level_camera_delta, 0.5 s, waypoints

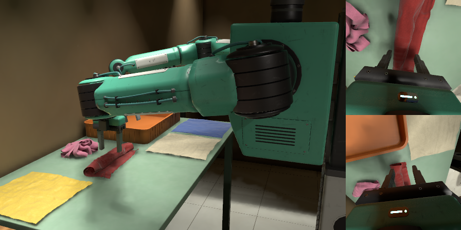R -170 360 1312, 24 97 -10, 90 -26 -35, 50. L -234 432 1170, -1 100 0, 93 0 -37, 64. Base. Camera 489, 0 26 97, 100 1 0

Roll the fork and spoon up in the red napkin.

R487504510494499482500 L498544510500500498500 B500500500
